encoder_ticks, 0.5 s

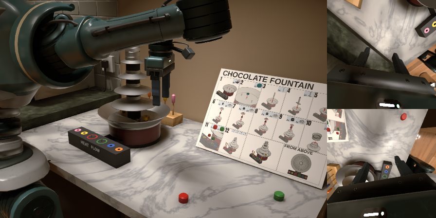R joints 129 69 -124 132 -78 84 127, 328 -271 234, 0 0 -100, -93 -37 0, 72. L joints 122 64 -124 116 -78 75 -13, 409 280 212, 4 -8 -100, -86 -50 1, 64. Torso joints 505. Base. Camera -318 -813 487, 73 60 -32, 64 -77 1
3518,2838,637,3553,1155,3004,3491,72,3431,2773,637,3366,1155,2900,1899,64,505,0,0,2048

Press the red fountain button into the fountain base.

3371,3101,620,3594,941,3010,3307,72,3430,2773,637,3366,1155,2901,1900,64,505,0,0,2048
